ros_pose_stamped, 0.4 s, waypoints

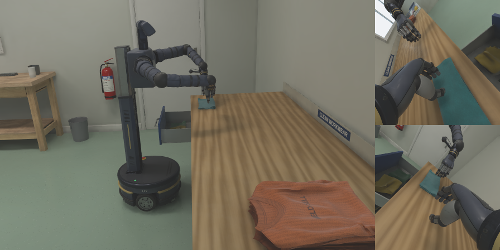R 514 -259 927, 2 27 -96, -3 96 27, 46, tips 15 17 124, 21 77 125, 4 77 125, -13 78 121, -28 80 109. L 491 35 896, 8 -2 -100, -3 100 -2, 38, tips 15 -20 124, 21 -73 125, 4 -73 125, -12 -74 122, -28 -75 109. Base. Camera 479 -2319 1490, -5 94 -34, 100 4 -4
right_pose: {position: {x: 0.5144, y: -0.2592, z: 0.9273}, orientation: {x: -0.014, y: 0.990, z: 0.137, w: 0.012}}
right_gripper: {position: 0.0457}
right_thumb: {thumb_x: 0.0146, thumb_y: 0.0165, thumb_z: 0.1240}
right_index: {index_x: 0.0211, index_y: 0.0773, index_z: 0.1252}
right_middle: {middle_x: 0.0037, middle_y: 0.0771, middle_z: 0.1253}
right_ring: {ring_x: -0.0127, ring_y: 0.0776, ring_z: 0.1215}
right_little: {little_x: -0.0278, little_y: 0.0798, little_z: 0.1091}
left_pose: {position: {x: 0.4908, y: 0.0353, z: 0.8961}, orientation: {x: -0.017, y: 0.999, z: -0.012, w: 0.040}}
left_gripper: {position: 0.0378}
left_thumb: {thumb_x: 0.0153, thumb_y: -0.0203, thumb_z: 0.1242}
left_index: {index_x: 0.0209, index_y: -0.0731, index_z: 0.1252}
left_middle: {middle_x: 0.0040, middle_y: -0.0730, middle_z: 0.1253}
left_ring: {ring_x: -0.0124, ring_y: -0.0737, ring_z: 0.1217}
left_little: {little_x: -0.0280, little_y: -0.0753, little_z: 0.1093}
base: {forward: 0.0000, left: 0.0000, turn_left: 0.000}

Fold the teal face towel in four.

right_pose: {position: {x: 0.5175, y: -0.2844, z: 0.9348}, orientation: {x: -0.014, y: 0.990, z: 0.138, w: -0.005}}
right_gripper: {position: 0.0454}
right_thumb: {thumb_x: 0.0148, thumb_y: 0.0163, thumb_z: 0.1240}
right_index: {index_x: 0.0211, index_y: 0.0774, index_z: 0.1252}
right_ring: {ring_x: -0.0127, ring_y: 0.0778, ring_z: 0.1215}
right_little: {little_x: -0.0278, little_y: 0.0800, little_z: 0.1091}
left_pose: {position: {x: 0.4994, y: -0.0216, z: 0.8807}, orientation: {x: -0.017, y: 0.999, z: -0.010, w: 0.040}}
left_gripper: {position: 0.0381}
left_thumb: {thumb_x: 0.0150, thumb_y: -0.0206, thumb_z: 0.1243}
left_index: {index_x: 0.0209, index_y: -0.0730, index_z: 0.1252}
left_middle: {middle_x: 0.0041, middle_y: -0.0719, middle_z: 0.1253}
left_ring: {ring_x: -0.0124, ring_y: -0.0723, ring_z: 0.1216}
left_little: {little_x: -0.0279, little_y: -0.0744, little_z: 0.1093}
